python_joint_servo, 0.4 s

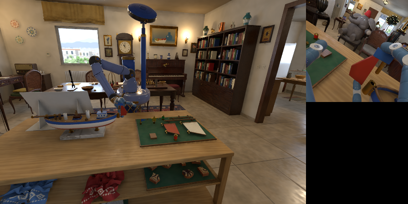R joints 65 64 35 133 -61 -65 70, 547 -51 170, 93 37 -3, 37 -93 -7, 108, tips 0 -69 146, 50 28 146, -52 30 147. Torso joints 576. Base. Camera 1471 -47 507, -93 19 -31, 19 98 2
arm.servo_j([1.137, 1.111, 0.605, 2.318, -1.066, -1.128, 1.225])
arm.gripper.move(0.108)
arm.move_thumb(0.000, -0.069, 0.146)
arm.move_index(0.050, 0.028, 0.146)
arm.move_middle(-0.052, 0.030, 0.147)
torso.move(0.576)
base.move(0.000, 0.000, 0.000)

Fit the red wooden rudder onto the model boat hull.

arm.servo_j([1.149, 1.210, 0.576, 2.271, -1.141, -1.188, 1.225])
arm.gripper.move(0.093)
arm.move_thumb(0.000, -0.068, 0.147)
arm.move_index(0.029, 0.025, 0.145)
arm.move_middle(-0.030, 0.026, 0.146)
